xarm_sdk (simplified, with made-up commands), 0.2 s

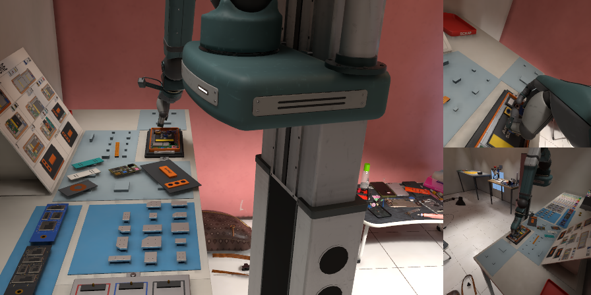R 86 -568 38, 18 2 -98, -24 -97 -7, 6, tips 18 32 107, 18 62 108, 6 44 74. Base. Camera 355 767 527, -31 -87 -38, -95 32 3
arm.set_servo_cartesian([85.9, -567.8, 38.3, -176.1, -9.9, -14.6])
arm.set_gripper_position(55)
arm.move_thumb(17.5, 31.6, 106.9)
arm.move_index(17.8, 62.1, 108.3)
arm.move_middle(5.8, 43.5, 74.3)
base.move(0.0, 0.0, 0.0)

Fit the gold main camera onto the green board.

arm.set_servo_cartesian([90.0, -566.5, 31.2, -176.3, -9.2, -13.1])
arm.set_gripper_position(57)
arm.move_thumb(17.6, 31.4, 106.9)
arm.move_index(17.3, 62.0, 108.1)
arm.move_middle(5.7, 43.6, 74.5)
base.move(0.1, 0.0, 0.0)
